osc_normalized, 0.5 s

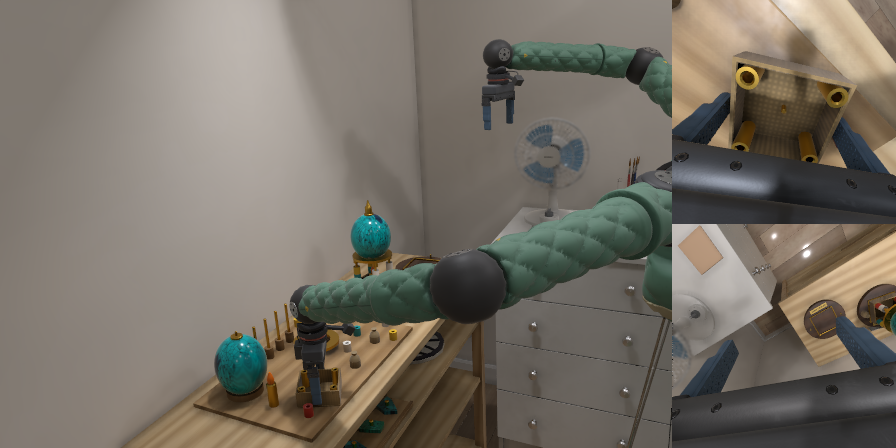R 726 -142 1329, 0 0 -100, 0 100 0, 110. L 636 744 861, 0 0 -100, -71 70 0, 110. Base. Camera -373 1497 1644, 73 -62 -30, -67 -74 -9

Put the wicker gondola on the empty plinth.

[0.000, 0.000, 0.000, 0.000, 0.000, 0.000, -1.00, -0.001, -0.003, 0.006, 0.005, 0.005, 0.000, -0.69, 0.000, 0.000, 0.000]
